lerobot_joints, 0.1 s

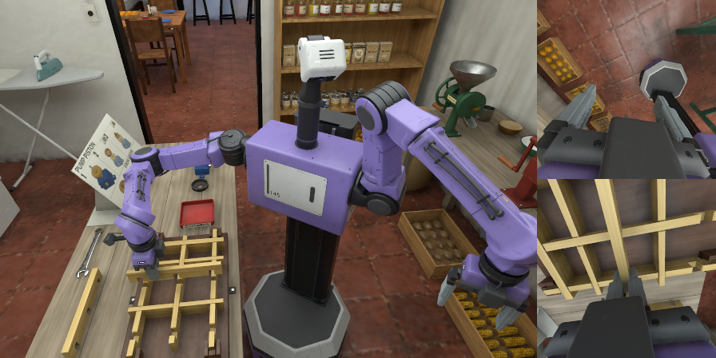R joints 74 59 113 109 -51 -125 -34, 486 -257 135, 0 0 -100, 82 58 0, 11. L joints 168 -14 -55 116 43 -82 -37, 315 479 298, 0 0 -100, 0 -100 0, 94. Torso joints 706. Base. Camera 806 290 898, -69 -38 -62, -48 88 0
{"right_j1.pos": 73.8, "right_j2.pos": 59.0, "right_j3.pos": 112.7, "right_j4.pos": 108.7, "right_j5.pos": -51.2, "right_j6.pos": -125.5, "right_j7.pos": -33.7, "right_grip.pos": 12, "left_j1.pos": 168.1, "left_j2.pos": -13.8, "left_j3.pos": -54.6, "left_j4.pos": 116.0, "left_j5.pos": 42.5, "left_j6.pos": -82.2, "left_j7.pos": -37.2, "left_grip.pos": 100, "t1.pos": 706.4, "forward.pos": 0.0, "left.pos": 0.0, "turn_left.pos": 0.0}

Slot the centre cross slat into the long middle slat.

{"right_j1.pos": 73.7, "right_j2.pos": 59.2, "right_j3.pos": 112.8, "right_j4.pos": 108.7, "right_j5.pos": -51.3, "right_j6.pos": -125.3, "right_j7.pos": -34.0, "right_grip.pos": 1, "left_j1.pos": 167.8, "left_j2.pos": -13.7, "left_j3.pos": -54.4, "left_j4.pos": 115.7, "left_j5.pos": 42.6, "left_j6.pos": -82.1, "left_j7.pos": -37.0, "left_grip.pos": 100, "t1.pos": 706.5, "forward.pos": -0.6, "left.pos": 0.0, "turn_left.pos": -0.2}
